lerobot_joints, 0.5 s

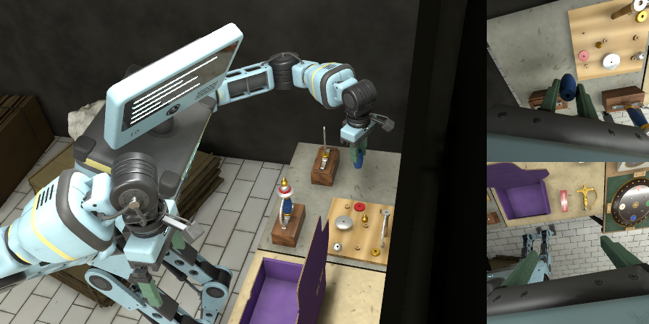R joints 46 128 16 104 138 -111 22, 289 -422 489, 0 0 -100, 0 -100 0, 110. L joints 112 42 -78 88 86 -99 14, 567 261 180, 0 0 -100, -50 -86 -1, 29. Torso joints 406. Base. Camera 634 -895 1187, -26 71 -65, 96 23 -13
{"right_j1.pos": 45.6, "right_j2.pos": 127.9, "right_j3.pos": 15.9, "right_j4.pos": 104.2, "right_j5.pos": 137.6, "right_j6.pos": -110.8, "right_j7.pos": 22.4, "right_grip.pos": 100, "left_j1.pos": 112.2, "left_j2.pos": 42.1, "left_j3.pos": -78.0, "left_j4.pos": 87.5, "left_j5.pos": 85.9, "left_j6.pos": -98.9, "left_j7.pos": 14.5, "left_grip.pos": 26, "t1.pos": 405.9, "forward.pos": 0.0, "left.pos": 0.0, "turn_left.pos": 0.0}

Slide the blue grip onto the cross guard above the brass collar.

{"right_j1.pos": 45.6, "right_j2.pos": 127.9, "right_j3.pos": 15.9, "right_j4.pos": 104.2, "right_j5.pos": 137.7, "right_j6.pos": -110.9, "right_j7.pos": 22.4, "right_grip.pos": 100, "left_j1.pos": 115.6, "left_j2.pos": 55.2, "left_j3.pos": -73.3, "left_j4.pos": 100.4, "left_j5.pos": 92.2, "left_j6.pos": -106.1, "left_j7.pos": -4.2, "left_grip.pos": 18, "t1.pos": 405.9, "forward.pos": 0.0, "left.pos": 0.1, "turn_left.pos": 0.0}
